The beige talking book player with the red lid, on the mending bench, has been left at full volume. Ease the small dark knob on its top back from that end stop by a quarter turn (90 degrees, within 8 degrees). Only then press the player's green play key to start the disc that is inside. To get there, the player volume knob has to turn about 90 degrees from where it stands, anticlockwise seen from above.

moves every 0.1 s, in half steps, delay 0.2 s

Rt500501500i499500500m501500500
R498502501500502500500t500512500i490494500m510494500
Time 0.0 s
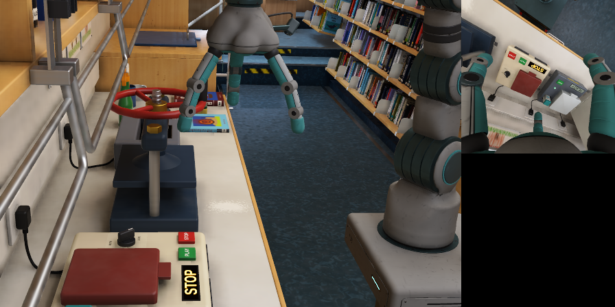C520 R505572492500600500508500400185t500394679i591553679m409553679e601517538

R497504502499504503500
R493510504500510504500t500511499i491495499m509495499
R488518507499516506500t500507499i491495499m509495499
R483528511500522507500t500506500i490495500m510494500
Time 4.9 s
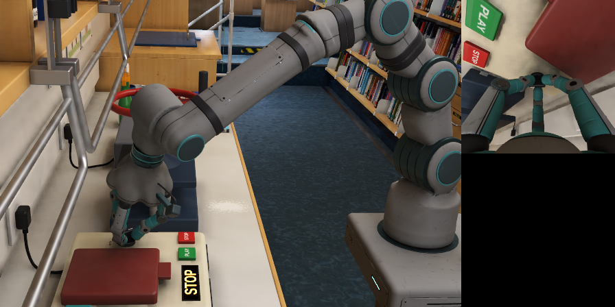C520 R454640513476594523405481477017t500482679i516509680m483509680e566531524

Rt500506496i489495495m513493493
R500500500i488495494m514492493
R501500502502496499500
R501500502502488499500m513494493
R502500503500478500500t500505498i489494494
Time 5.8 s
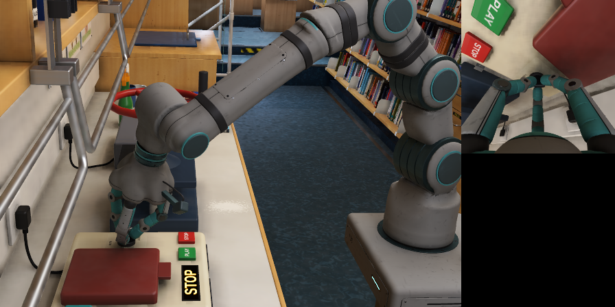C520 R454640513473594519409481462013t500486677i515507679m484508680e568530525

R503500505502464499500
R503500505500464500500
R503500505501464502500
R500500504501464502500
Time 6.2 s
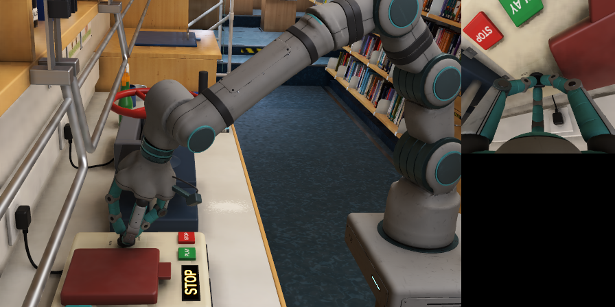C520 R454640513469595509425482436013t500486678i515507679m484508680e572528529

R500500504500464500500
R500500504500464500500
R500500504502464499500
R499500506502464499500
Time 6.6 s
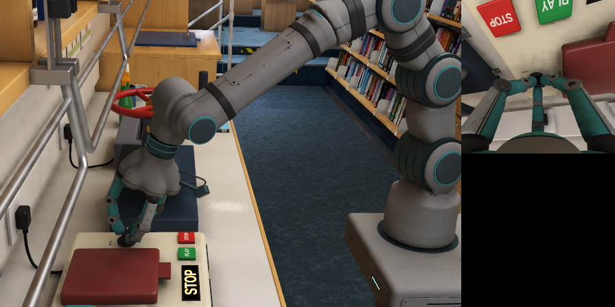C520 R455640514467594501443481420013t500486678i515507679m484508680e573527530

R499500506500466500500
R499500506501466502500
R499500506501464502500
R498500504500464500500
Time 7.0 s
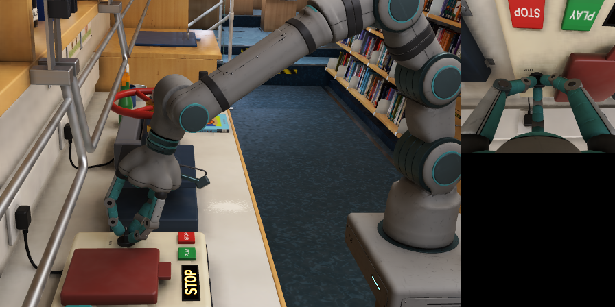C520 R455640514468595492467481407013t500486678i515507679m484508680e573526532

R498500504500464500500
R498500504500464500500
R498500504500466500500
R498500504500470500500
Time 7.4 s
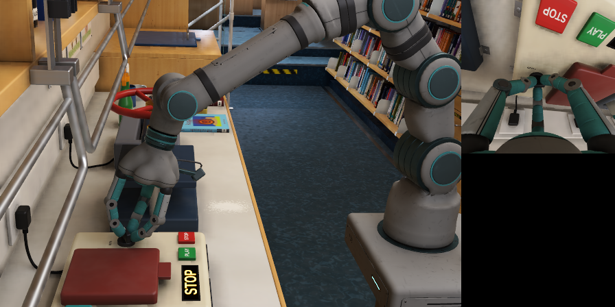C520 R455640515471594484494481402013t500486677i515507679m484508680e571527534

R497500502501472502500
R497500502501480502500i489496494
R498500501500490500500t500504498i491497496m510496495
R498498501498496501500t500501499i497499498m503498498
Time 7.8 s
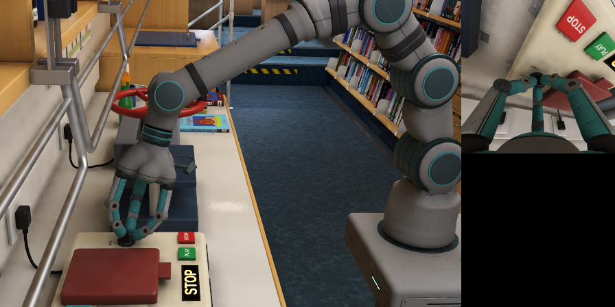C520 R455640515476595477520482404013t500486677i515507679m484508680e568528535

Rt500499500i501500500m499500500
Rt500496500i503501500m497501500
Rt500494500i505503500m496502500
R499498498t500488501i509506500m492505499
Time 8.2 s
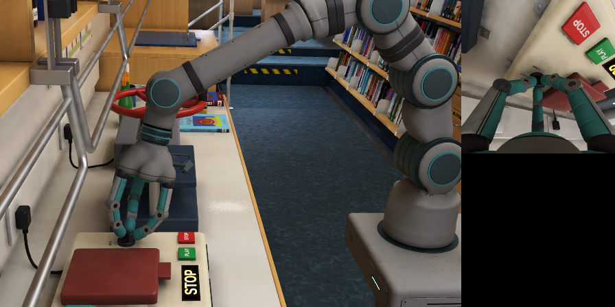C520 R455640515477594476522481404014t500486677i515507679m483509680e568528535

Rt500488501i507505500m495504499
Rt500493501i504504500
Rm500501500
R500496500
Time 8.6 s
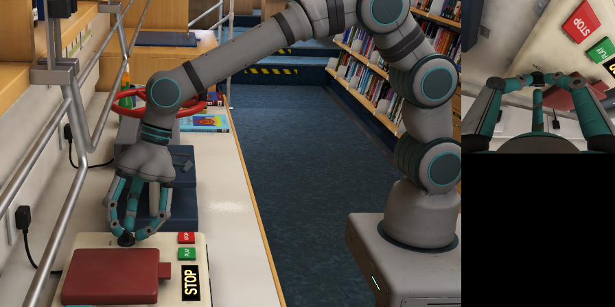C520 R455640515477594476522481404031t500475678i522512679m477512679e568528535

R502490499t500501500
R508480497
R517472494
R532470487503500498500
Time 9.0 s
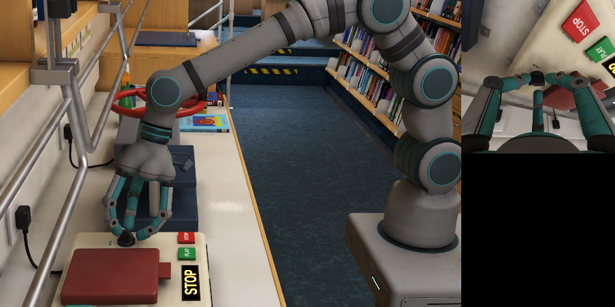C520 R455638515477594476522481404034t500473678i523514679m477513679e569527535

R551476480505500497500
R563484477508500495500t500504500i496497500m505498500
R566494473514500491500
R566504473517500489500i496497500m505497500
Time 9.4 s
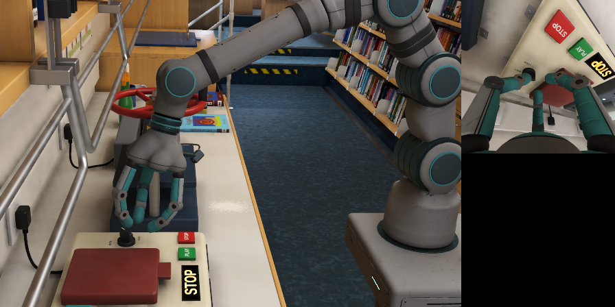C520 R462633512477595478522483404034t500473678i523514679m477513679e576524535

R564514474519500488500t500504501i495498500m505497500
R554522477517500489500t500504501i495498500m505497500
R540526482515500490500t500504500i495498500m505497500
R527524487512500493500t500506500i495497500m505497500
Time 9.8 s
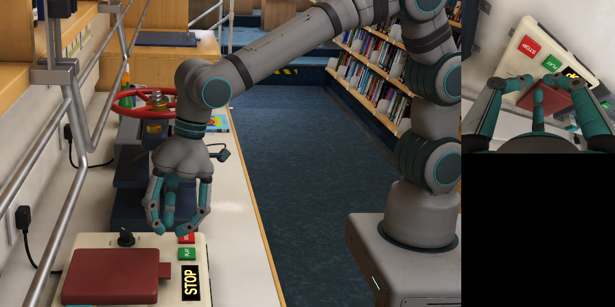C520 R477634507484598490521493402024t500478679i519511679m482510679e584522534

R516518492507500493500t500506500i495497500m505497500
R508510497t500505500i495497500m505497500
R502504499t500506499i495497499m506497499
Rt500506499i495497499m506497499
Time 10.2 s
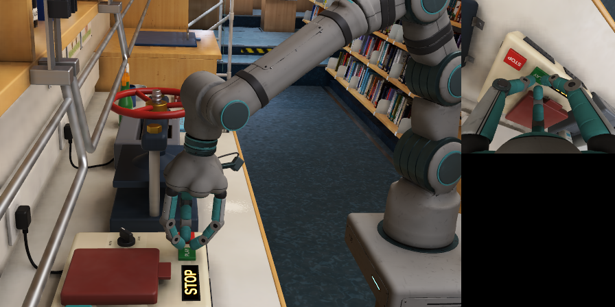C520 R484639504490599499521501402011t500484679i513508679m488507680e584522532

Rt500505500i495497500
Rt500505500
R500502500t500503498i496498497m505497497
R500506500t500505497i494496496m508495496
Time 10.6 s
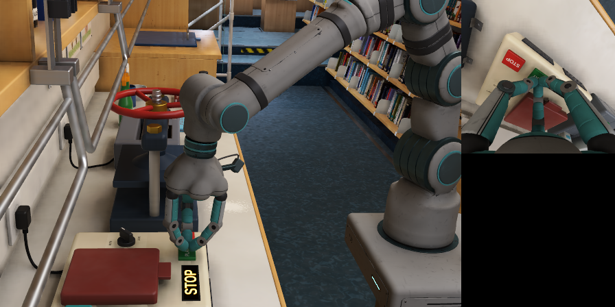C520 R484640504490600499521501402001t500490679i509505680m492505680e584523531

R500510500t500505497i494496496
R500510500
R500508500
R500508500
